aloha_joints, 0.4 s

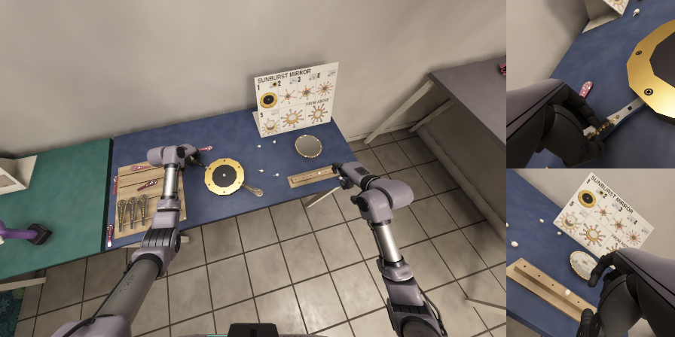R joints -6 33 121 33 -65 3, 470 -351 134, 13 3 -99, 96 26 13, 19, tips 15 23 108, 23 70 110, 5 43 74, -11 40 66, -27 38 59. L joints 26 9 69 26 -66 -33, 607 300 11, -3 2 -100, -89 46 3, 23, tips 15 -26 124, 22 -63 125, 5 -66 125, -12 -43 56, -28 -40 51. Torso joints 634. Base. Head 0 66. Camera 220 0 786, 41 0 -91, 0 -100 0
[0.462, 0.156, 1.208, 0.461, -1.148, -0.585, 0.24, 0.015, -0.026, 0.124, 0.022, -0.063, 0.125, 0.005, -0.066, 0.125, -0.012, -0.043, 0.056, -0.028, -0.040, 0.051, -0.103, 0.579, 2.113, 0.582, -1.140, 0.045, 0.19, 0.015, 0.023, 0.108, 0.023, 0.070, 0.110, 0.005, 0.043, 0.074, -0.011, 0.040, 0.066, -0.027, 0.038, 0.059, 0.634, 0.000, 0.000, 0.000, 0.001, 1.150]

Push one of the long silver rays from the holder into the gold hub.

[0.442, 0.146, 1.241, 0.456, -1.158, -0.571, 0.09, 0.016, -0.036, 0.123, 0.022, -0.057, 0.124, 0.005, -0.062, 0.124, -0.012, -0.042, 0.056, -0.027, -0.040, 0.051, -0.103, 0.579, 2.113, 0.582, -1.140, 0.045, 0.19, 0.015, 0.023, 0.108, 0.023, 0.070, 0.110, 0.005, 0.043, 0.074, -0.011, 0.040, 0.066, -0.027, 0.038, 0.059, 0.634, 0.000, 0.000, 0.000, 0.001, 1.150]
